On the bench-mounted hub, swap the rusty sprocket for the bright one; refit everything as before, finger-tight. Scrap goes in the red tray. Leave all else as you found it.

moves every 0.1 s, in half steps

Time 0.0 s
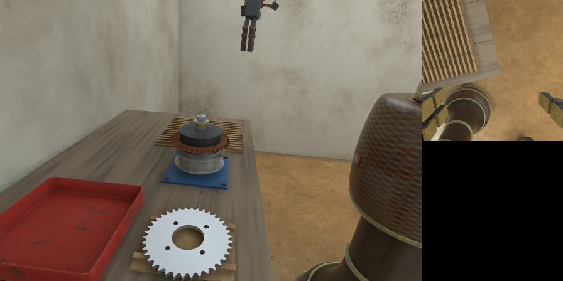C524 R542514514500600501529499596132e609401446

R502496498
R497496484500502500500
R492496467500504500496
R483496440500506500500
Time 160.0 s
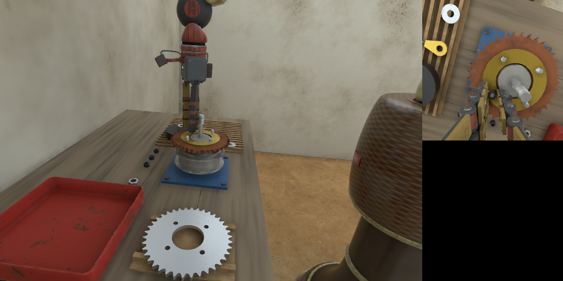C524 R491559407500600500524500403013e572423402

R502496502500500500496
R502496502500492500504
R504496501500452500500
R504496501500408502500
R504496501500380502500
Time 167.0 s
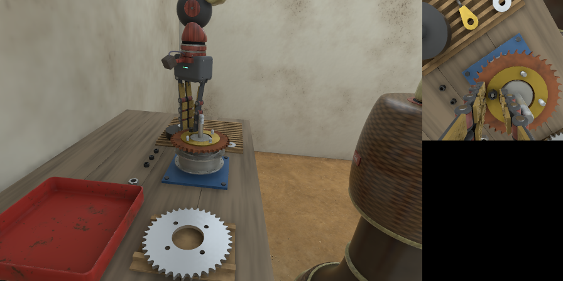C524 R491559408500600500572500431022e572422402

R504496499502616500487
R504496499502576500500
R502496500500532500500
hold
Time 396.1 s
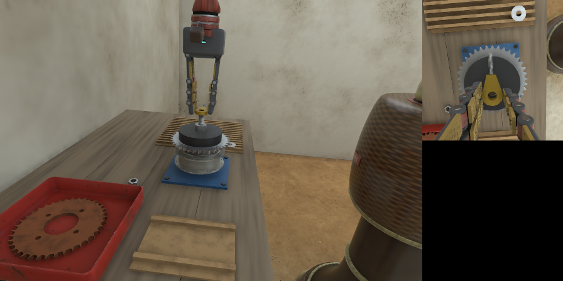C524 R498544400500600500599500486032e582412398

R502508502
R502508502
R504508501
R504508499
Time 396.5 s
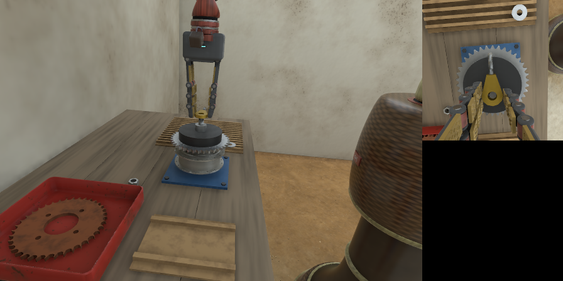C524 R497546400500600500599500486032e581413398

R504508499
R502508502
R502508502
R502508502
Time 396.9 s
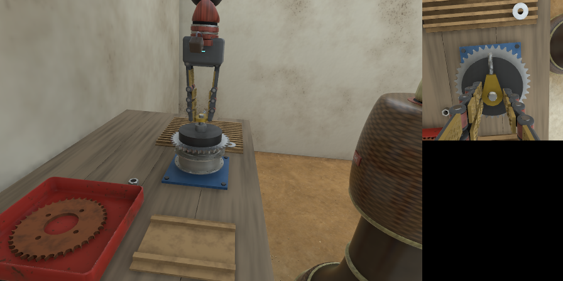C524 R497548399500600500599500486032e580414398

R504508501
R502506502
R502506502
R502504502
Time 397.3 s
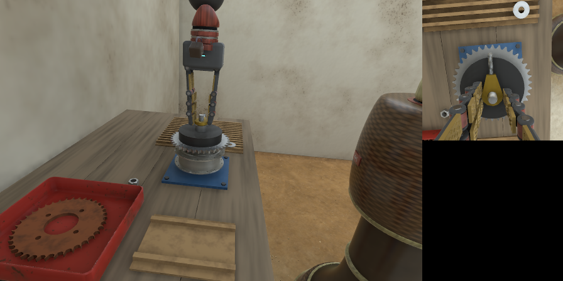C524 R498551400500600500599500486032e580415398

hold
hold
R502498502500500500514
hold
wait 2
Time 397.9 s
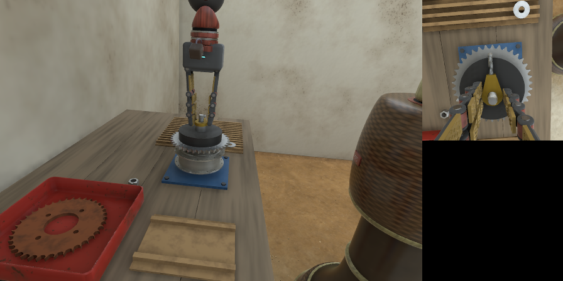C524 R498551400500600500599500486032e579415398

hold
hold
hold
hold
hold
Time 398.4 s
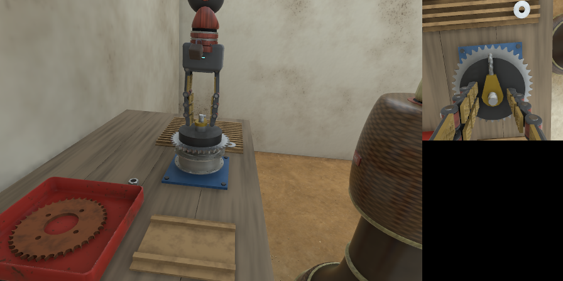C524 R497551400500600500599500486046e579415398

hold
R502478500
R504458501
R510434512
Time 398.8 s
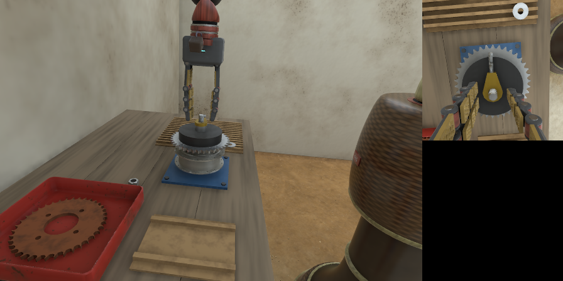C524 R498546400500600500599500486046e581413398

R521432529498498500503
R538460556
R555498580500498498505
R563524592
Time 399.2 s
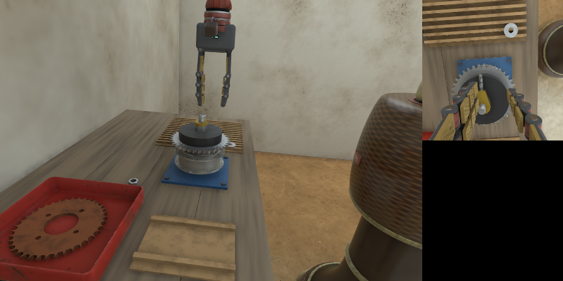C524 R506541411500600500599500487047e588407403

R561526593500498500507
R562534589
R560542585
R552560574502498500500
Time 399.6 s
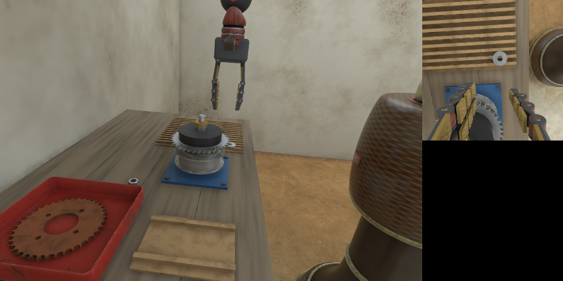C524 R517549429500600499599500488053e591407411

R543578561
R532594543502498500500
R521600527
R510592512
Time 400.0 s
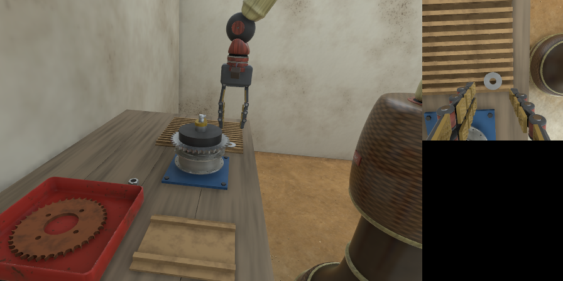C524 R523568437500600499599500489053e586415418

R505576505
R504554499
R504536499
R502518500500498502500
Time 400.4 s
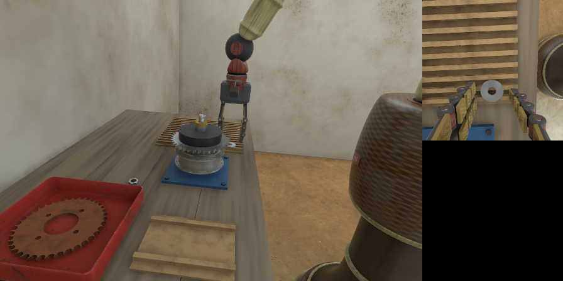C524 R523579437500600500599500489053e580423420

hold
hold
hold
R502506502
R502514502
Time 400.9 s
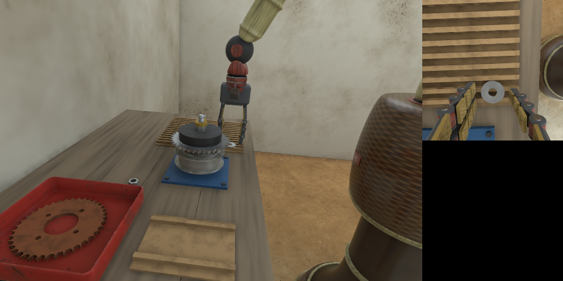C524 R523581437500600500600500490053e580424420

R504516501
R502508502500502500500
hold
hold
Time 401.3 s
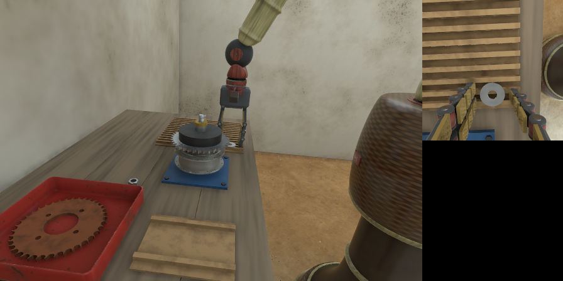C524 R523582437500600500599500489053e579426420

hold
R502500502500500500480
hold
hold
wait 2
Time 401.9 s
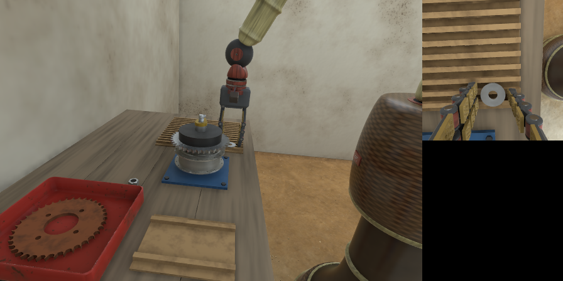C524 R523582437500600500599500490043e579426420

hold
hold
hold
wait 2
R506484499
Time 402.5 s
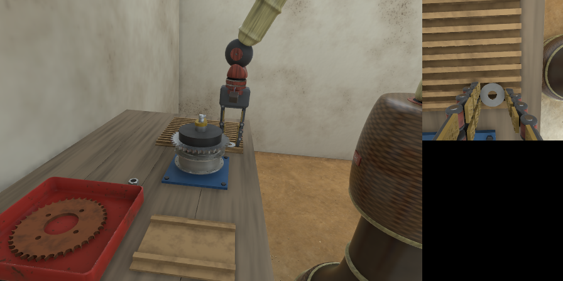C524 R523582437500600500599500490038e579426420

R506466499
R500436502
R500416500
R495398493
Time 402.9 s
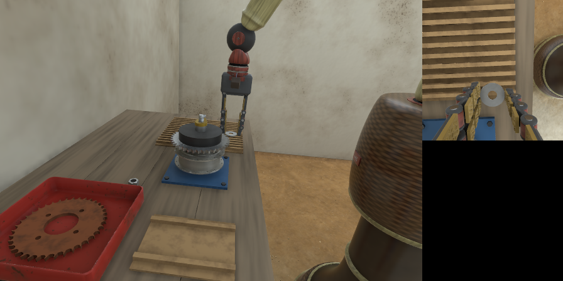C524 R523570437499600500599501489038e584419419

R491394481500502498500
R478396465
R467404451
R458420434
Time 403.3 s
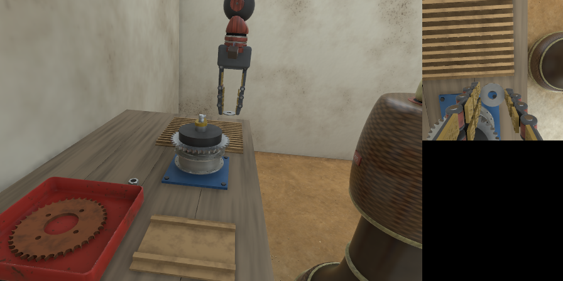C524 R518550429500600501599500488038e591408413

R450436425498502500500
R445448418
R444456414498502500500
R444460412
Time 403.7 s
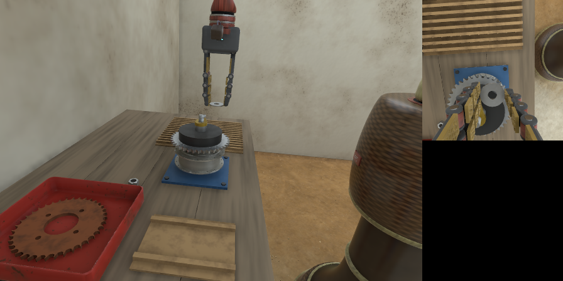C524 R506541412500600500599500487038e589406405

R447466416500502500500
R458488434
R472512454
R488526478
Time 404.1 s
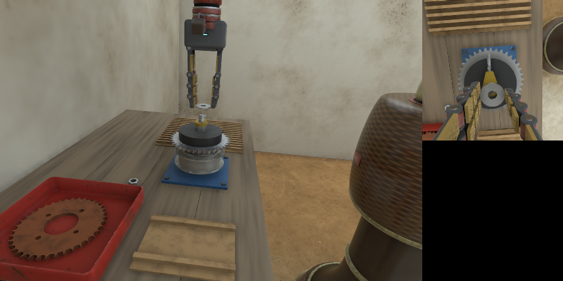C524 R498540400501600501599499486038e584409398

R495522495
R502514502
hold
hold
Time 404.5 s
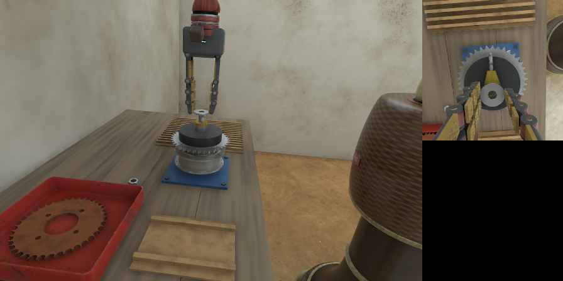C524 R498543400500600500599500486038e583411398

R504496501
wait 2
R502496502
R502498502
R502502502498502500500
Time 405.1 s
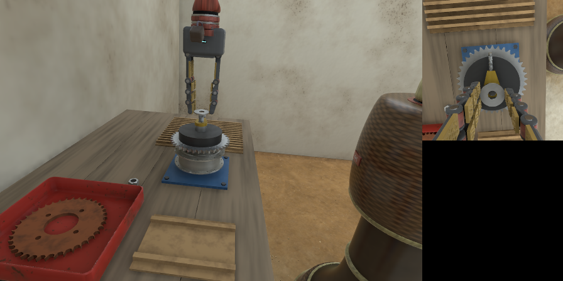C524 R498543400500600500599500486038e583411398

R503506504
R503508504
R502506502
R502506502
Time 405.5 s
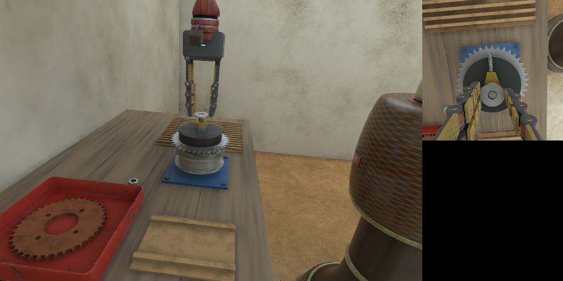C524 R498545400500600500599500486038e582412398

R502506502
R504508501
R504508501
R504508501
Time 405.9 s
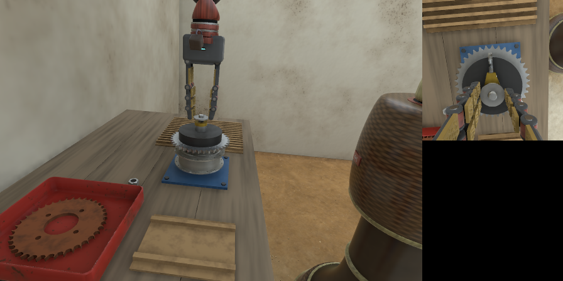C524 R498547400500600500599500486038e581413398

R502508502
R502506502
R502504502
hold
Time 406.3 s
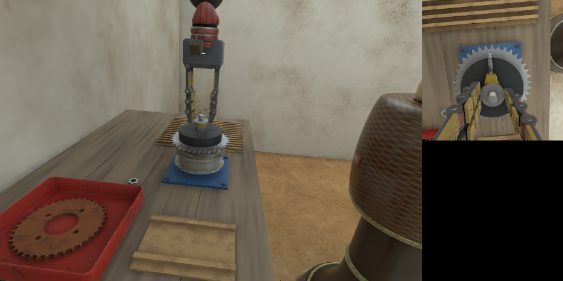C524 R498549400500600500599500486038e580414398

hold
R502498502500500500514
hold
hold
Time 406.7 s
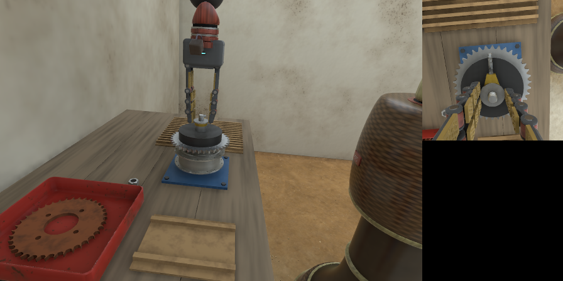C524 R498549400500600500599500486040e580414398

hold
hold
hold
hold
hold
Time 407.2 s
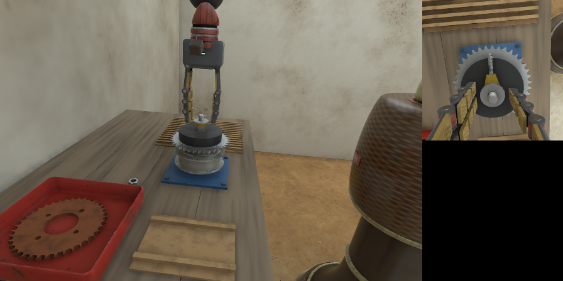C524 R498549400500600500599500486052e580414398

R502476502
R502456500500494500497
R493432495500470502500
R484434489500442500500
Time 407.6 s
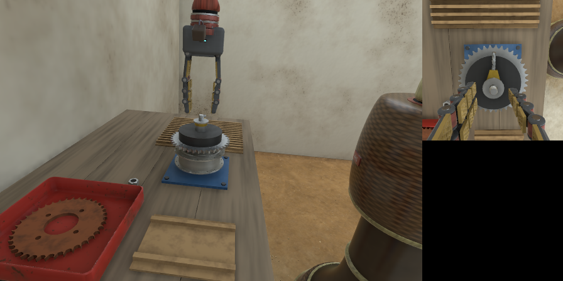C524 R497541399499600500600501499049e583411398

R455460475500420500494
R430502462500410500493
R412536452500406500500
R406544450498406500497
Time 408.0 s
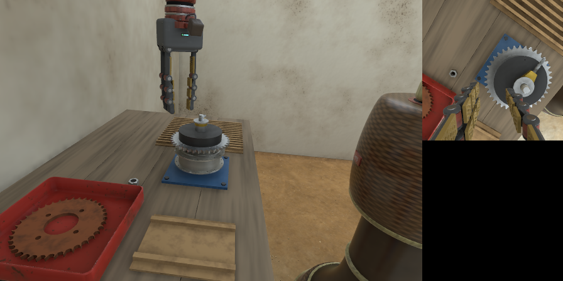C524 R482542391500600500582500558041e575418395

R410548449498406500500
R414548450498406502496
R423558455499404504500
R433570463499402504500
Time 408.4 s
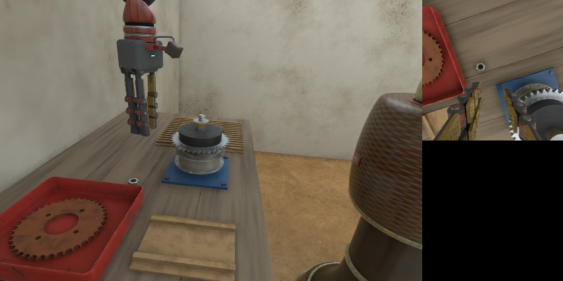C524 R464553381501600500529500596035e561437389

R450586472498402502500
R466596480498406502500
R482594489499422504500
R493582497499442504500
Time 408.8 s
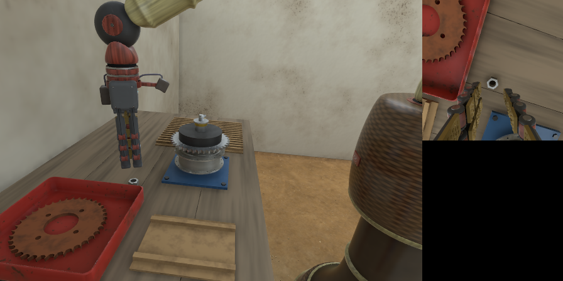C524 R457572377501600500469500595035e553456387

R500558502499468504500
R505540503
R504518501
R504506501
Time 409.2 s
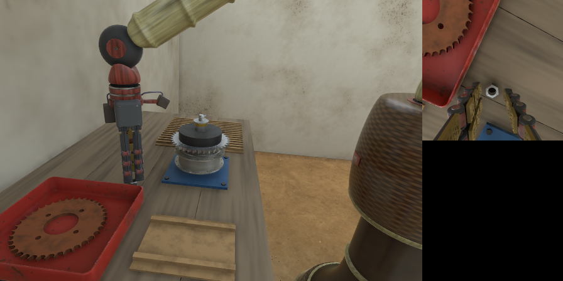C524 R457580377500600500461500592035e551462386

hold
hold
hold
R504504501500498500500
R504512501500494500500
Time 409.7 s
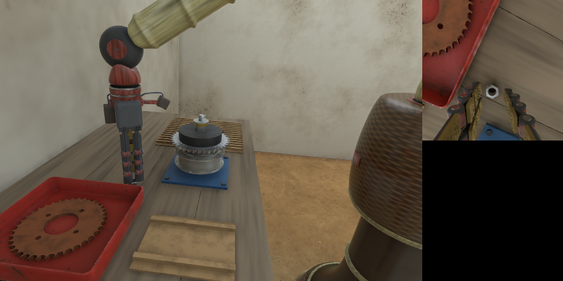C524 R457580378500600500461500592035e551462386

R504518501
R504516499
R504512501
R504506501
